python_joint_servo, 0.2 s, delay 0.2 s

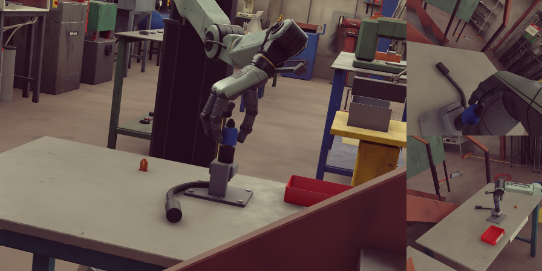R joints -45 62 43 -38 -104 82, 684 430 142, 0 0 -100, 68 -73 0, 39, tips 20 27 148, 31 84 150, 8 85 150, -13 48 79. Torso joints 559. Camera 2093 900 458, -91 -35 -21, -38 92 13
arm.servo_j([-0.784, 1.085, 0.754, -0.663, -1.807, 1.438])
arm.gripper.move(0.039)
arm.move_thumb(0.020, 0.027, 0.148)
arm.move_index(0.031, 0.084, 0.150)
arm.move_middle(0.008, 0.085, 0.150)
arm.move_ring(-0.013, 0.048, 0.079)
torso.move(0.559)

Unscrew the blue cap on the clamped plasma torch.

arm.servo_j([-0.787, 1.223, 0.462, -0.644, -1.792, 1.680])
arm.gripper.move(0.023)
arm.move_thumb(0.020, 0.040, 0.147)
arm.move_index(0.030, 0.077, 0.149)
arm.move_middle(0.008, 0.077, 0.148)
arm.move_ring(-0.013, 0.048, 0.078)
